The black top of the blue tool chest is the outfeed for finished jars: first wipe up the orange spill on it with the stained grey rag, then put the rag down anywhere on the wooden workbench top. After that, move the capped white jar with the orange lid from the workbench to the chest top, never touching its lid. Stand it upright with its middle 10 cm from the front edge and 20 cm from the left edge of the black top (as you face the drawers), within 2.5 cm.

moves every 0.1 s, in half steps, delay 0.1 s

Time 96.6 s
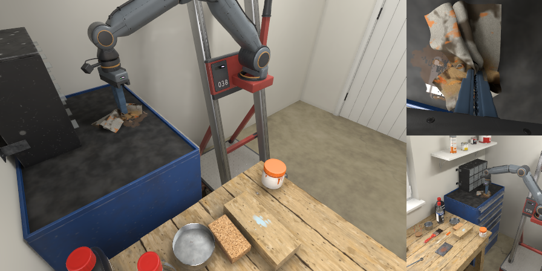C538 R420619439500600499426501568003e505517494

R516504539
R532504537
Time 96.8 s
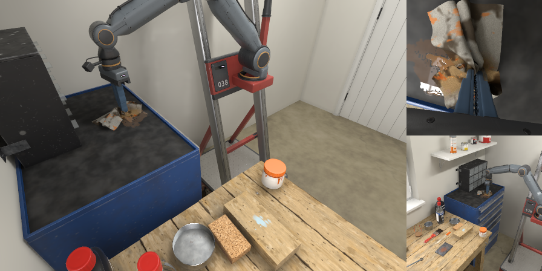C538 R421619442500600499426500568003e507515496

R541504526
R543504508
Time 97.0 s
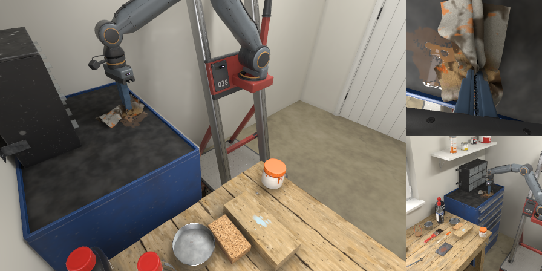C538 R425618445499600499427500568003e510512499

R539504492
R534504480
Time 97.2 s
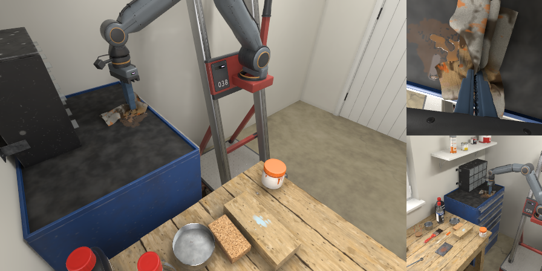C538 R429618445499600500427500568003e513511499

R527504473
R527504469
